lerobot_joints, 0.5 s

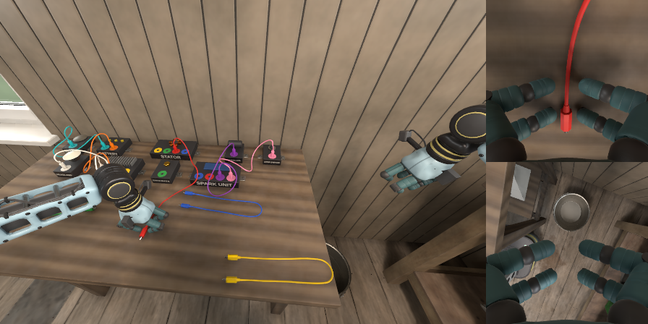R joints 48 65 -28 100 76 -105 93, 488 -379 146, 17 6 -98, 34 -94 0, 22, tips 19 -19 109, 19 19 109, -19 19 109, -19 -19 109. L joints 57 78 -73 120 75 -78 132, 394 321 -8, 4 0 -100, 1 -100 0, 21, tips 19 19 109, 19 -19 109, -19 -19 108, -19 19 108. Torso joints 641. Base. Camera 134 5 528, 73 6 -68, 8 -100 0
{"right_j1.pos": 48.2, "right_j2.pos": 64.5, "right_j3.pos": -28.0, "right_j4.pos": 100.4, "right_j5.pos": 75.8, "right_j6.pos": -104.5, "right_j7.pos": 93.3, "right_grip.pos": 19, "right_thumb_x.pos": 18.6, "right_thumb_y.pos": -18.8, "right_thumb_z.pos": 108.7, "right_index_x.pos": 18.6, "right_index_y.pos": 19.0, "right_index_z.pos": 108.9, "right_middle_x.pos": -18.6, "right_middle_y.pos": 19.1, "right_middle_z.pos": 109.0, "right_ring_x.pos": -18.6, "right_ring_y.pos": -18.9, "right_ring_z.pos": 109.2, "left_j1.pos": 57.4, "left_j2.pos": 78.4, "left_j3.pos": -73.4, "left_j4.pos": 119.7, "left_j5.pos": 75.3, "left_j6.pos": -78.1, "left_j7.pos": 132.2, "left_grip.pos": 19, "left_thumb_x.pos": 18.5, "left_thumb_y.pos": 18.7, "left_thumb_z.pos": 109.0, "left_index_x.pos": 18.6, "left_index_y.pos": -19.0, "left_index_z.pos": 108.8, "left_middle_x.pos": -18.6, "left_middle_y.pos": -18.7, "left_middle_z.pos": 107.7, "left_ring_x.pos": -18.6, "left_ring_y.pos": 18.6, "left_ring_z.pos": 107.7, "t1.pos": 641.3, "forward.pos": 0.0, "left.pos": 0.0, "turn_left.pos": 0.0}

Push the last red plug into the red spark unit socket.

{"right_j1.pos": 48.5, "right_j2.pos": 64.3, "right_j3.pos": -28.1, "right_j4.pos": 100.2, "right_j5.pos": 75.7, "right_j6.pos": -104.8, "right_j7.pos": 93.3, "right_grip.pos": 20, "right_thumb_x.pos": 18.6, "right_thumb_y.pos": -19.0, "right_thumb_z.pos": 108.8, "right_index_x.pos": 18.6, "right_index_y.pos": 18.7, "right_index_z.pos": 109.3, "right_middle_x.pos": -18.6, "right_middle_y.pos": 19.4, "right_middle_z.pos": 109.1, "right_ring_x.pos": -18.6, "right_ring_y.pos": -19.3, "right_ring_z.pos": 109.2, "left_j1.pos": 57.0, "left_j2.pos": 78.4, "left_j3.pos": -73.7, "left_j4.pos": 119.6, "left_j5.pos": 74.8, "left_j6.pos": -77.4, "left_j7.pos": 132.3, "left_grip.pos": 5, "left_thumb_x.pos": 18.5, "left_thumb_y.pos": 9.7, "left_thumb_z.pos": 108.8, "left_index_x.pos": 18.6, "left_index_y.pos": -10.4, "left_index_z.pos": 108.8, "left_middle_x.pos": -18.6, "left_middle_y.pos": -12.2, "left_middle_z.pos": 108.7, "left_ring_x.pos": -18.6, "left_ring_y.pos": 11.5, "left_ring_z.pos": 108.6, "t1.pos": 640.9, "forward.pos": 0.0, "left.pos": -0.1, "turn_left.pos": 0.0}
